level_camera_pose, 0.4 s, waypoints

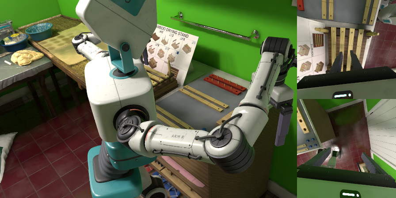R 284 603 671, 0 100 0, 24 0 -97, 128. L -121 744 1451, 3 100 3, -60 4 -80, 31. Base. Camera 923, -7 56 83, 99 13 0
R571651418500600500524500403128 L470686613503600503440504420031 B500500500

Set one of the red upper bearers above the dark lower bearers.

L507679613509599507477509403066
